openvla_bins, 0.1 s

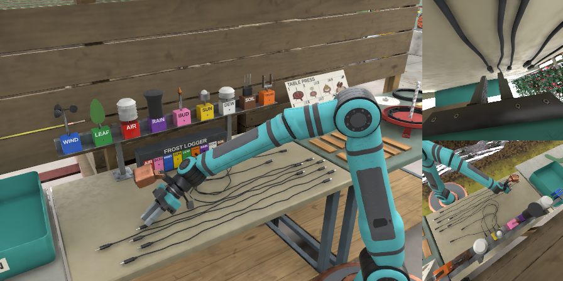R -218 267 1143, -69 72 -10, 49 36 -79, 23. Camera 768, -4 -90 -44

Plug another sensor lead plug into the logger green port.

128 130 129 128 128 128 54
